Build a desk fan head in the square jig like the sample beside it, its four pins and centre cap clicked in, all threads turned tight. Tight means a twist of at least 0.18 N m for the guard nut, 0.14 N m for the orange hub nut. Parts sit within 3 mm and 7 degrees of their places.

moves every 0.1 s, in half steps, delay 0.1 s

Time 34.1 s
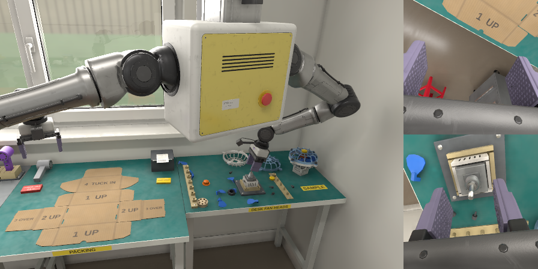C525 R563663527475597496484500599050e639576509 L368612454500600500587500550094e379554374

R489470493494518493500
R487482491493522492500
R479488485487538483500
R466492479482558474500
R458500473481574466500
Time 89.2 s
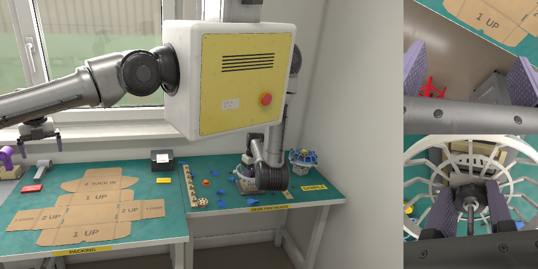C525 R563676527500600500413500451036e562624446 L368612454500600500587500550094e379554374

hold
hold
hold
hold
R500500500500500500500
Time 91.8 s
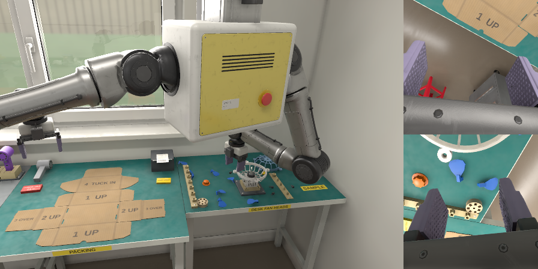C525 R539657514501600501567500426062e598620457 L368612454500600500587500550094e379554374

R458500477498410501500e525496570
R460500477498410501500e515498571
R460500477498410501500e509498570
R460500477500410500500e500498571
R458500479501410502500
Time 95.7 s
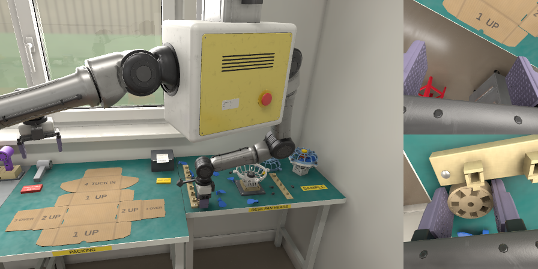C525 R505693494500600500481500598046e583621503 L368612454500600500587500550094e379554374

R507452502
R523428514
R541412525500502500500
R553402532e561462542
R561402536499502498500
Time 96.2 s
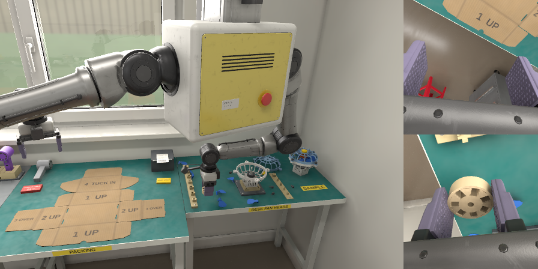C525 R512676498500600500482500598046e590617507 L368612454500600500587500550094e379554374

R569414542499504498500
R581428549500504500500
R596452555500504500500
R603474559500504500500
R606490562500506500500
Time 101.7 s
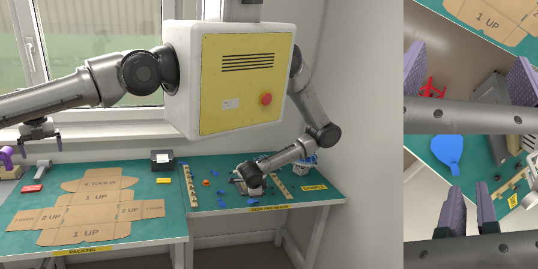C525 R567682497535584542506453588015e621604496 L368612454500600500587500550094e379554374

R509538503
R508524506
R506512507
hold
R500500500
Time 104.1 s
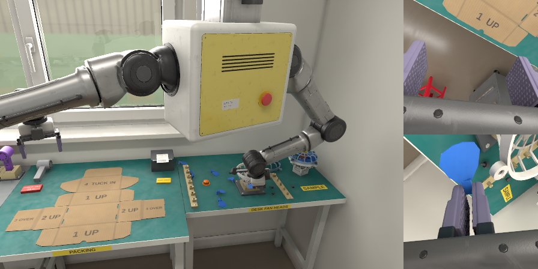C525 R569667499533586539509456589008e627597501 L368612454500600500587500550094e379554374

R473476604462514539500
R472494609458516540500
R473502596461516537500
R480514565476510526500
R490526530489504512500
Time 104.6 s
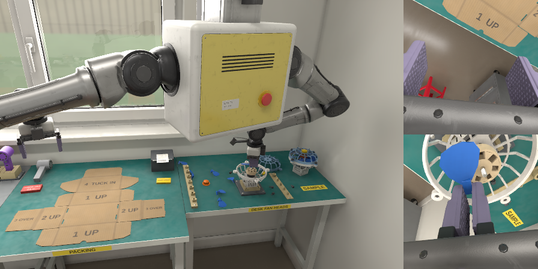C525 R562659524506600505529494596008e633578518 L368612454500600500587500550094e379554374

R497522505495502504500
hold
R501500502
hold
R500502500
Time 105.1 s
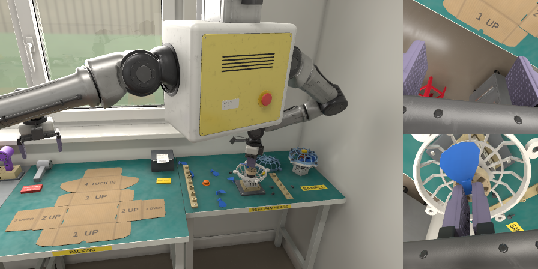C525 R561663528500600500531500595008e633578519 L368612454500600500587500550094e379554374

R500512500502500499500
R502524499504500501500
R502526499
R500518500502500499500
R500510500
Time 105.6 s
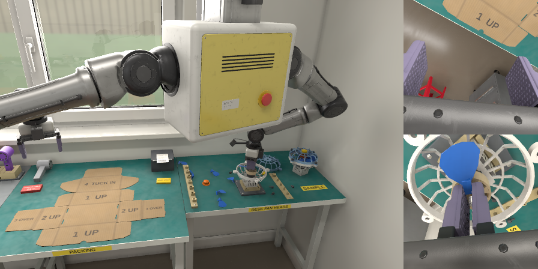C525 R561667528500600502531499595008e632580517 L368612454500600500587500550094e379554374

hold
hold
R500500500500500500507
hold
hold
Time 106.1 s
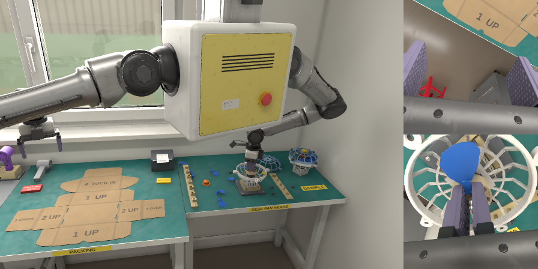C525 R561668528500600502531498595008e632581517 L368612454500600500587500550094e379554374

hold
hold
hold
R498476499
R491454492501506504500
R470450471506526519500
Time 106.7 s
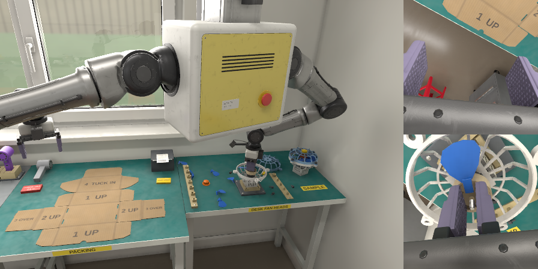C525 R561666528500600502531498595015e632580517 L368612454500600500587500550094e379554374

R445462443509546537500
R424482423507560550500
R416504415503568560500
R419536418497564559500
R427564426493554554500
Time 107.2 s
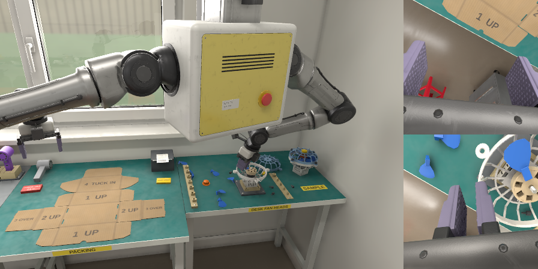C525 R546659513469594514567511573015e636585504 L368612454500600500587500550094e379554374

R442582440493542546500
R459586454492530536500
R474570470494520523500
R485546484496512514500
R493522492498506507500
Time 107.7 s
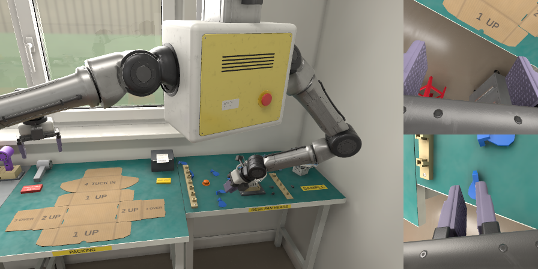C525 R532678498443578525579544544015e628602472 L368612454500600500587500550094e379554374

R499508498
hold
hold
R491512511
R481526520
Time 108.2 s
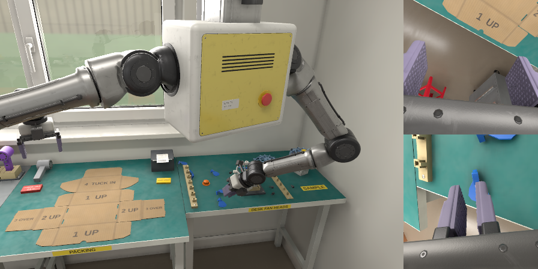C525 R531681497441576526578546541015e626603468 L368612454500600500587500550094e379554374

R476532524500498500500e473522529
R479530519e475520526
R484526515e477518515
R486520508e481514508
R490510503e489508503
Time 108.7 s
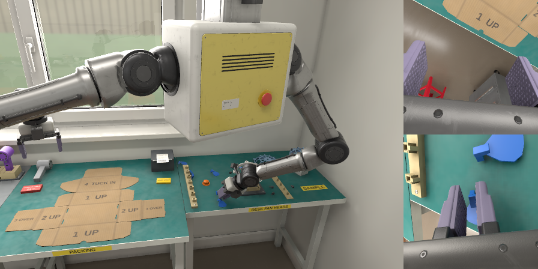C525 R525688502441576526578546542015e620609473 L368612454500600500587500550094e379554374

Re496502501
hold
R501500502500500500492
hold
R500500500
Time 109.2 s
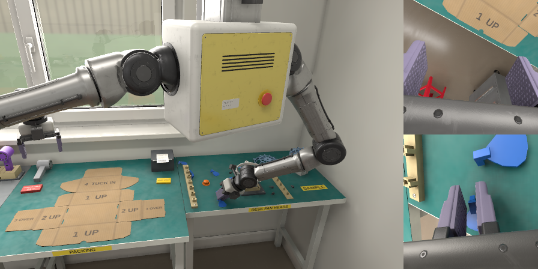C525 R524689503441576526578546542015e618610474 L368612454500600500587500550094e379554374

hold
hold
hold
hold
hold
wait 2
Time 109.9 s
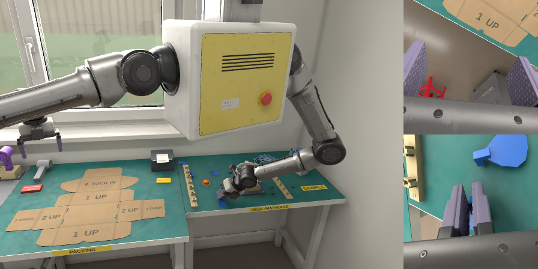C525 R524689503441576526578546542008e618610474 L368612454500600500587500550094e379554374

R500500500500500500497
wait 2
R502480501
R507458504501498498500
R521436513503496491500
R533418519504492484500
R542408527503490482500
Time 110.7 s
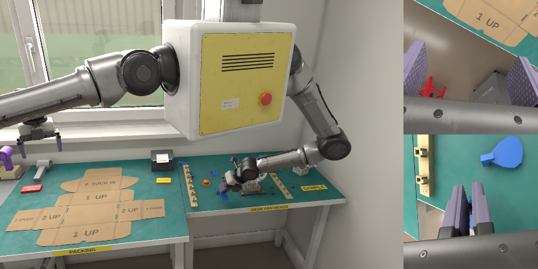C525 R527679504444579526579542544008e623606477 L368612454500600500587500550094e379554374

R550408533502488479500e551434581
R564422539502482472500e548424596
R580442549504478465500e540414599
R591468558503476461500
R595488559501474460500
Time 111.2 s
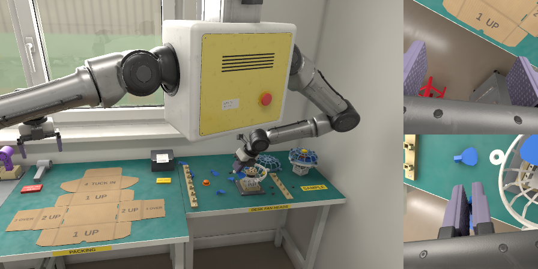C525 R545658515462590520579520558008e636587498 L368612454500600500587500550094e379554374

R590500554499474463500
R577506548498476467500
R546518528498486480500
R518526511500496492500
R502520499
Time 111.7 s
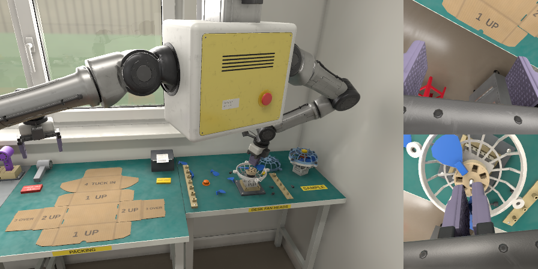C525 R564660527485598514569500572008e640571513 L368612454500600500587500550094e379554374

hold
hold
hold
R500512500499500498500
R500524500501500498500
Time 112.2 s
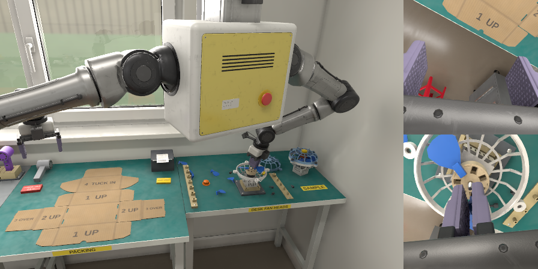C525 R564662526485598515569500572008e639572513 L368612454500600500587500550094e379554374

R498524501
R500518500
R501510502
hold
hold
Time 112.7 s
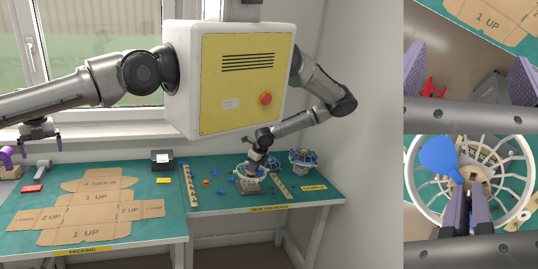C525 R564667527486598515569499572008e638576511 L368612454500600500587500550094e379554374

hold
R500500500500500500507
hold
hold
hold
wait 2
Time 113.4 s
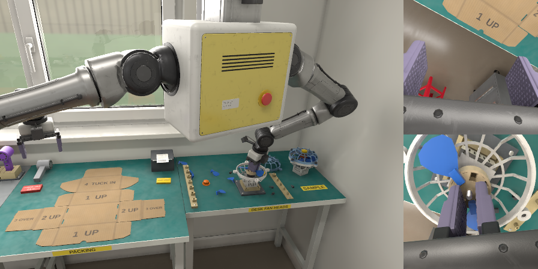C525 R564667527486598515569499572015e638577511 L368612454500600500587500550094e379554374

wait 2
R498478501499498498500
R496458501498490494500
R488452510493466485500
R479458515487440477500
R472474517480424477500
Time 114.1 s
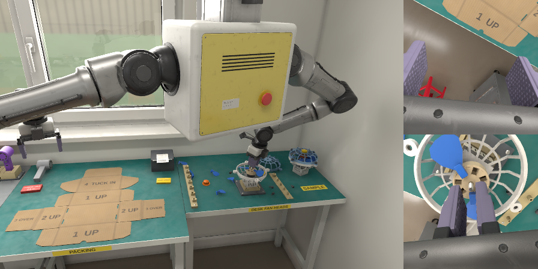C525 R563660527490599512561497579015e637573515 L368612454500600500587500550094e379554374

R470492517477418478500
R472500517473418479500
R470500519471418481500
R470498519467418487500
R472498519464420492500
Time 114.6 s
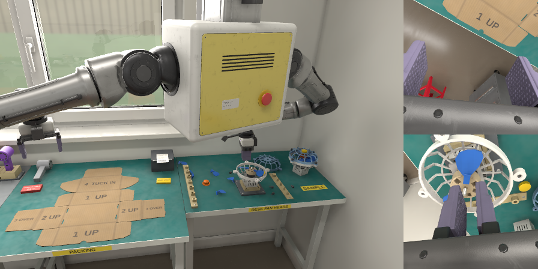C525 R555657532510599489491512599015e625581526 L368612454500600500587500550094e379554374

R472504519459420496500
R472510519458422498500
R470522517455426503500
R472536517449428505500
R472554519447428510500
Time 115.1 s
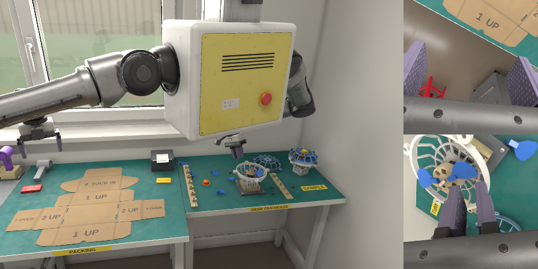C525 R547659537530589466430545556015e608589535 L368612454500600500587500550094e379554374

R470570519445432512500
R472576517450442513500
R476570516454452514500
R485552513466464512500
R492534509480478508500
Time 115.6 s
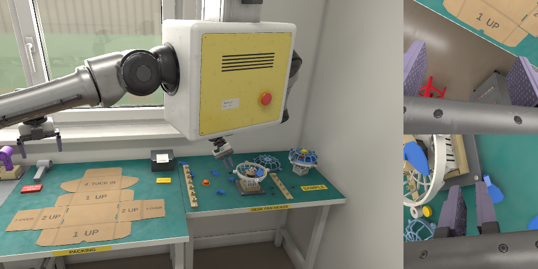C525 R539676542546572448412545484015e581599538 L368612454500600500587500550094e379554374

R499518502490490503500
hold
hold
hold
hold
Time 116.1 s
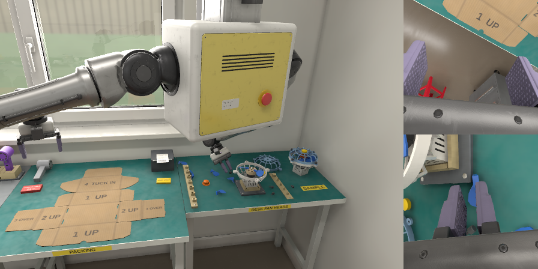C525 R538681543549568446413540471015e574601538 L368612454500600500587500550094e379554374

R507510488
R511522476
R516528470
R515526473499502502500
R513522479
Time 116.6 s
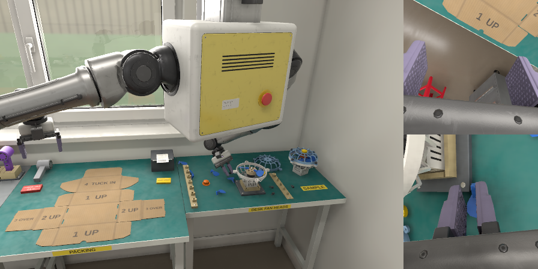C525 R540685539549568446413540471015e576603536 L368612454500600500587500550094e379554374

R512518484
hold
R501502498
R501500502500500500492
hold
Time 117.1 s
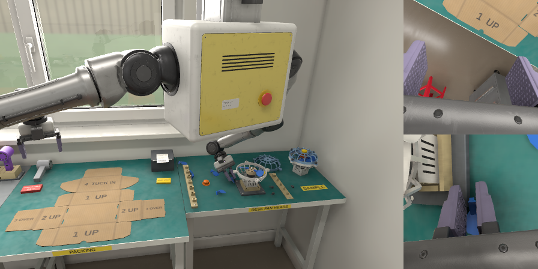C525 R543689535548569446412539472015e577605534 L368612454500600500587500550094e379554374

hold
hold
hold
hold
hold
hold
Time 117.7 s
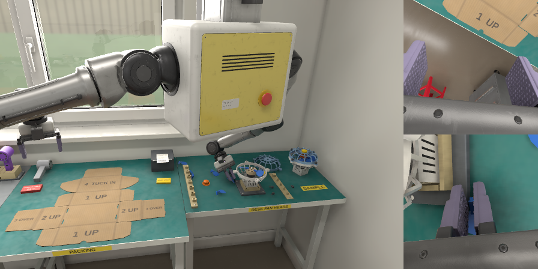C525 R543689536548569445412539472009e577605534 L368612454500600500587500550094e379554374

hold
hold
R497480503500500500497
R492456509
R486426517
R484406517502500499500
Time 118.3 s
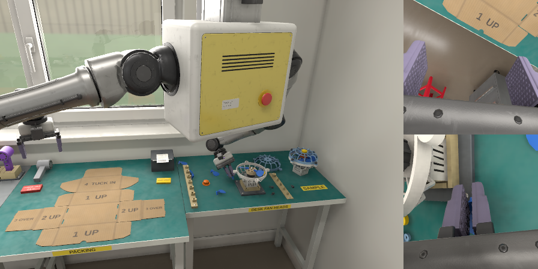C525 R542682537548569446412539472008e579603535 L368612454500600500587500550094e379554374

R495394510505504503500e550450533
R512392498508512506500e573436534
R540422486521532515500e611434508
R561458473534550523500e646440471
R573486465534562529500e655434447
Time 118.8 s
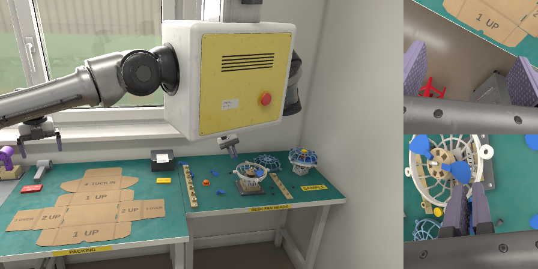C525 R545658537533579449406534492008e597589541 L368612454500600500587500550094e379554374

R572498468529564533500
R565500474522564533500
R556504477516556531500
R535516485508536520500
R515526493503516510500
